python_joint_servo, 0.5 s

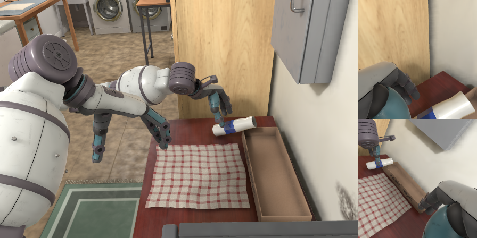R joints 125 67 -56 127 -102 97 -125, 623 -278 298, 0 0 -100, 100 0 0, 119, tips 21 -14 152, 30 130 154, 6 130 155. L joints 106 15 -56 72 22 -89 98, 1019 32 92, 31 -29 -90, -65 -76 1, 70, tips 22 -12 153, 30 -103 155, 6 -103 155. Torso joints 289. Base. Camera 563 -822 703, 26 80 -54, 94 -35 -6
right.servo_j([2.187, 1.168, -0.984, 2.217, -1.780, 1.694, -2.179])
right.gripper.move(0.119)
right.move_thumb(0.021, -0.014, 0.152)
right.move_index(0.030, 0.130, 0.154)
right.move_middle(0.006, 0.130, 0.155)
left.servo_j([1.843, 0.255, -0.969, 1.259, 0.391, -1.555, 1.709])
left.gripper.move(0.070)
left.move_thumb(0.022, -0.012, 0.153)
left.move_index(0.030, -0.103, 0.155)
left.move_middle(0.006, -0.103, 0.155)
torso.move(0.289)
base.move(0.000, 0.000, 0.000)

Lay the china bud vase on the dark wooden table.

left.servo_j([1.813, 0.223, -0.981, 1.200, 0.353, -1.488, 1.714])
left.gripper.move(0.065)
left.move_thumb(0.021, -0.015, 0.154)
left.move_index(0.030, -0.099, 0.155)
left.move_middle(0.006, -0.100, 0.155)
